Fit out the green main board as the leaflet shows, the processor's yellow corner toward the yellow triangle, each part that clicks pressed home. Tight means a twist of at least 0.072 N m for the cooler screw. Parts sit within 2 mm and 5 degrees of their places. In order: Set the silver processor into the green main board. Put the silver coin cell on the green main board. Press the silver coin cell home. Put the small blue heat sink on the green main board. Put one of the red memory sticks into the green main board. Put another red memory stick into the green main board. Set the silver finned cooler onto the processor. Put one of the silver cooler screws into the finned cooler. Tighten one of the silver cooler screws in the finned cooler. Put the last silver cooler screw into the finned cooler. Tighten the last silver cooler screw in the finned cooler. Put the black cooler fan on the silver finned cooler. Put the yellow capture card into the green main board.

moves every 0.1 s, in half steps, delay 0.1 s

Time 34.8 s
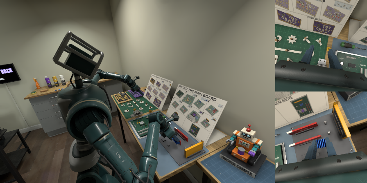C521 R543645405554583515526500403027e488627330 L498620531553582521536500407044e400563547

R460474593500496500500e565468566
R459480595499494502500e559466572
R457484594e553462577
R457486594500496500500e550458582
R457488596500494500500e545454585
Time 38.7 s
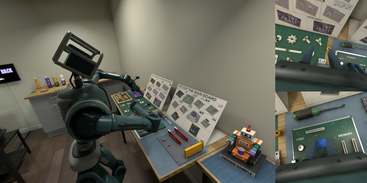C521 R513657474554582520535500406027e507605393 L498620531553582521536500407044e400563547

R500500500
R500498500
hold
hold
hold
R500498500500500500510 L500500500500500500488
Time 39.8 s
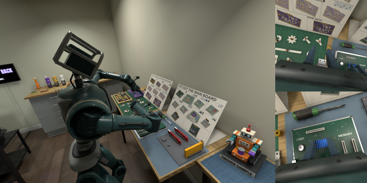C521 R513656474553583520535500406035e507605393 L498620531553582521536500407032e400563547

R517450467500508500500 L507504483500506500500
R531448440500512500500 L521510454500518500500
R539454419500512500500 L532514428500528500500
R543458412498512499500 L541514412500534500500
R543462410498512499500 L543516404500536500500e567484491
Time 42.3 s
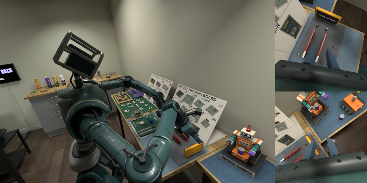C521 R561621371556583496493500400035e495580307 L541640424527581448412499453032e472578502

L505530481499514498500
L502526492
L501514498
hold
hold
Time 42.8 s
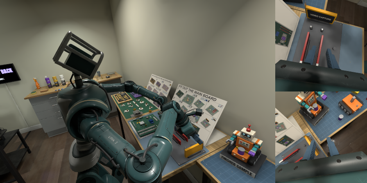C521 R561621371556582495493499400035e495580307 L542646419521581445407499464032e474585496

L500514500502500501500
L500530500
L501534498
L500530500
L499526502
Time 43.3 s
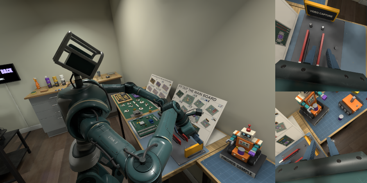C521 R561621371556582495493499400035e495580307 L543652419521581445407500464032e474589494

L498524499
L500514500
L500506500
hold
hold
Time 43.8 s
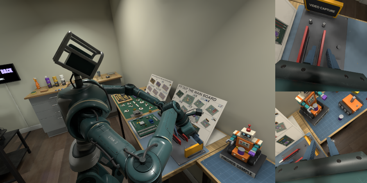C521 R561621371556582495493499400035e495580307 L542656419521581445407500464032e474591493

L500498500500500500468
hold
hold
hold
hold
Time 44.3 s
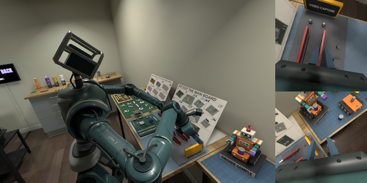C521 R561621371556582495493499400035e495580307 L542656419521581445407500464007e474591493

hold
L500498500
L500480500500496500500
L499464502500490500500
L494466507500478500500
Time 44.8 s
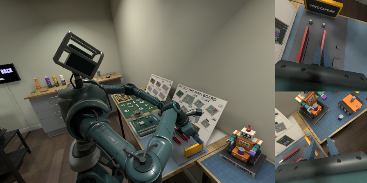C521 R561621371556582495493499400035e495580307 L542653419522581446408500462006e474588495

L490480512500468500500
L484486514500466500500
L478486519500464500500e500430516
L473486522500464500500e497426512
L468488524499464502500
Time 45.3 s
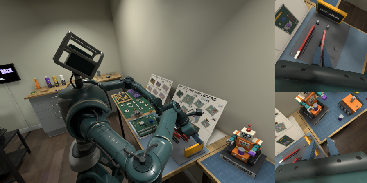C521 R561621371556582495493499400035e495580307 L539649423536581454421500439006e473575500

L463490527499464502500
L461492529499462502500
L459492530500462500500
L457492530500462500500e487500525
L456492531500462500500e487504525
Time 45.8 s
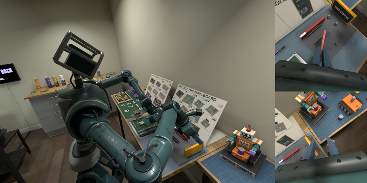C521 R561621371556582495493499400035e495580307 L529646430549581469446500416006e470565506

L456494533500462500500e487508525
L454496533499464502500e487510523
L454498533499464502500e491508516
L456500533500464500500e493506511
Re500498500 L456498531500464500500
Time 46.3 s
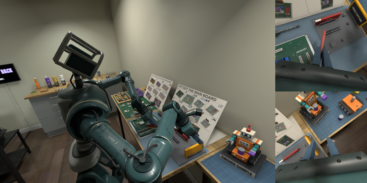C521 R561621371556582495493499400035e495580307 L516644440556582487478500402006e467567512

L459500530500462500500
L461502529500462500500
L462506527500464500500
L466504524500464500500
L471508521501464502500
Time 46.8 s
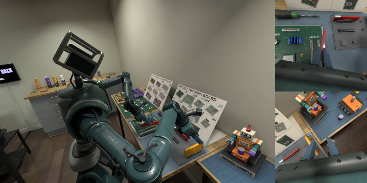C521 R561621371556582495493499400035e495580307 L505645448558581507513499401006e466570513

L476512518501466502500
L482520512500478500500
L488526507500490500500
L495518505
hold
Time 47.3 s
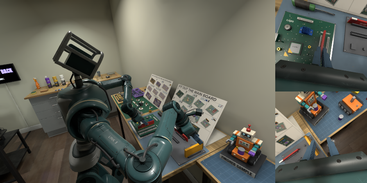C521 R561621371556582495493499400035e495580307 L499649452553582521536500407006e468577511

hold
hold
L500506500502500494500e506500487
L502512501505498489500
L500514500
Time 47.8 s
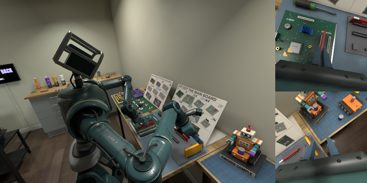C521 R561621371556582495493499400035e495580307 L499651452556580522537500407006e468577510

L500512500501500496500
L498508499
L497504497
L495500496
L495500496499500502500
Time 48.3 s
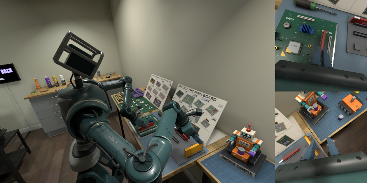C521 R561621371556582495493499400035e495580307 L499653452558578523537500407006e469579508

L496502499499500504500
L498504499496500505500
L500506500496500507500
L500508500498500508500
hold
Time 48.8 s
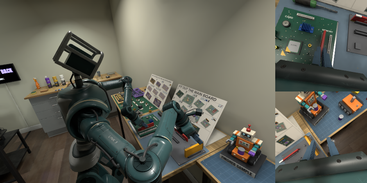C521 R561621371556582495493499400035e495580307 L498654452554581522537500407006e469579509

hold
L500510500
L500516500
L500520500
L500524500
L500524500
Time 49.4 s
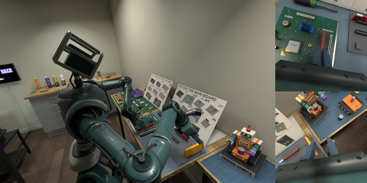C521 R561621371557582495493499400035e495580307 L499654452555581522537500407006e469580509

hold
R502502501
hold
L498522499
L498514499
L498506499
L501500498
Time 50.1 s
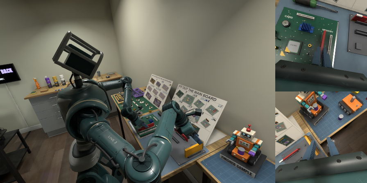C521 R561621371556582495493499400035e495580307 L499654452556580522537500407006e469580509

L501498498
hold
hold
hold
L501498498498500501526
hold
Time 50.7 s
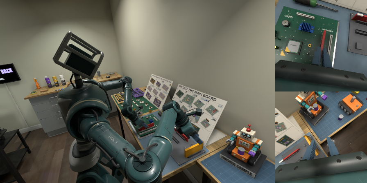C521 R561621371556582495493499400035e495580307 L499654452554581522537500407006e468580509

hold
hold
L499502502
hold
L500488500
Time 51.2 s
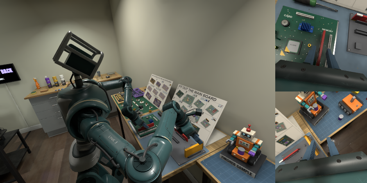C521 R561621371556582495493499400035e495580307 L499654452554582521537499407032e468580510

L501464498500504500500e499472504
L507456496501512498500e498460508
L515468492501526498500
L524480488501534498500
L531486486501536498500
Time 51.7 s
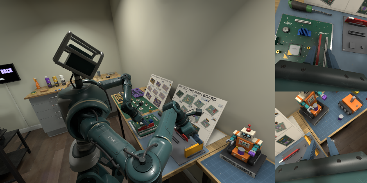C521 R561621371556582495493499400035e495580307 L501646451557581513524499403032e466572513

L538488482501536498500
L543488479501538498500
L548488478501538498500e495474503
L552488477499536498500
L555490474499536498500
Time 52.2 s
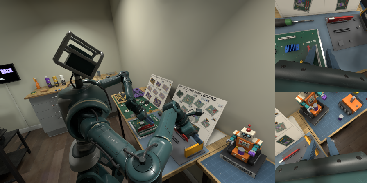C521 R561621371556582495493499400035e495580307 L512643445560580493489500401032e465566515

L557492472499538498500
L560492471499538498500
L560494471499536498500e513480475
L559496473499536498500
L559496473499538498500
